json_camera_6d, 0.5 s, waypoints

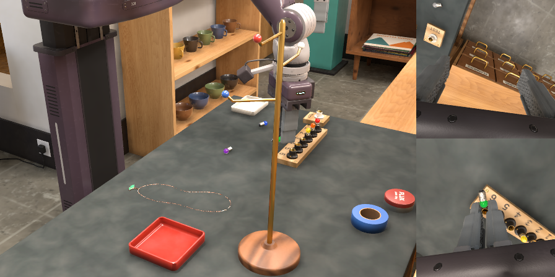R 155 -7 1037, 0 89 45, -28 -43 86, 10. L 274 -284 1272, 0 90 44, 26 -43 87, 94. Camera 526, -1 -89 -45
{"right": {"position": [0.155, -0.007, 1.037], "rotation": [-0.959, 0.129, -0.254, -0.285, -0.430, 0.857], "gripper": 0.010}, "left": {"position": [0.274, -0.284, 1.272], "rotation": [-0.966, -0.113, 0.231, 0.257, -0.430, 0.865], "gripper": 0.094}}

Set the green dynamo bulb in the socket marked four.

{"right": {"position": [0.217, -0.035, 1.059], "rotation": [-0.891, -0.036, 0.452, 0.426, -0.409, 0.807], "gripper": 0.008}, "left": {"position": [0.274, -0.284, 1.272], "rotation": [-0.964, -0.113, 0.242, 0.267, -0.427, 0.864], "gripper": 0.094}}
